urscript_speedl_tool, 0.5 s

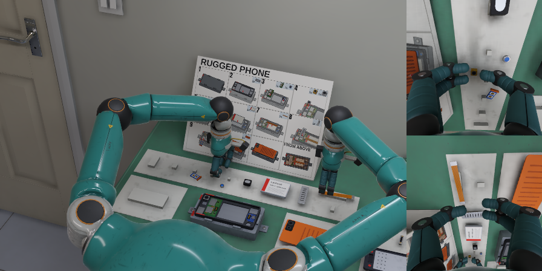R 323 1255 1274, -1 100 0, -31 -1 -95, 25, tips 0 -21 130, 12 20 131, -12 21 131. L 27 1318 1411, 1 100 2, -38 2 -92, 17, tips 0 18 129, 12 -16 131, -12 -16 130. Base. Camera 1331, -1 64 77, 100 2 0

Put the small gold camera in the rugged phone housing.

speedl(in_tool([0.000, 0.000, 0.000, 0.00, 0.00, 0.00]), a=5) # right
rq_move(205) # right
set_thumb([0.000, 0.000, 0.000]) # right
set_index([0.000, 0.000, 0.000]) # right
set_middle([0.000, 0.000, 0.000]) # right
speedl(in_tool([0.001, -0.001, 0.014, 0.00, 0.00, 0.00]), a=5) # left
rq_move(230) # left
set_thumb([0.000, -0.010, 0.000]) # left
set_index([0.000, 0.008, 0.000]) # left
set_middle([0.000, 0.008, 0.001]) # left
set_base([0.000, 0.000, 0.000])
